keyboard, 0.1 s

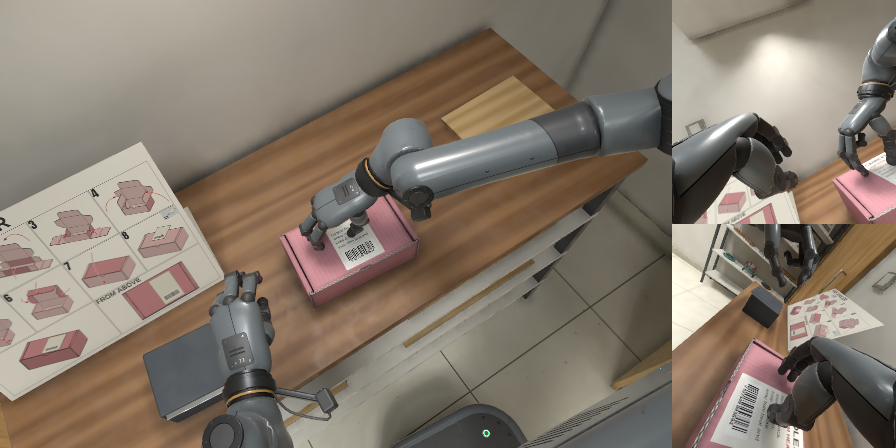R -57 763 389, -13 99 0, -95 -13 -30, 44, tips 16 17 123, 26 77 125, 6 77 124, -13 40 66. L -165 663 248, -7 68 73, 31 71 -63, 21, tips 16 -28 124, 25 -66 124, 6 -65 124, -13 -40 67. Base. Camera 858, -7 88 48, 100 7 0

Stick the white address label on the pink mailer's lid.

R> a1 f5 w1
